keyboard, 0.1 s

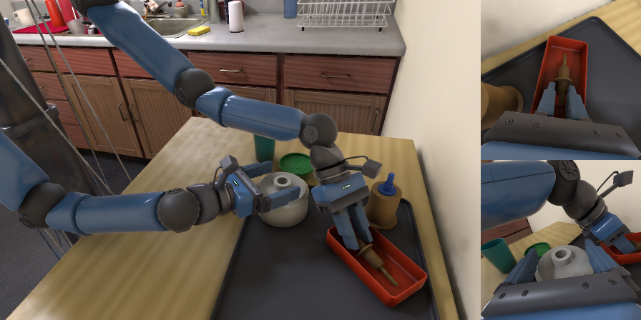R 58 413 474, 87 14 47, 47 0 -88, 90. L 198 478 362, 30 76 -58, -89 0 -46, 24. Base. Camera 512, -4 60 80, 100 6 0

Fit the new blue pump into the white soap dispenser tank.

L> r9
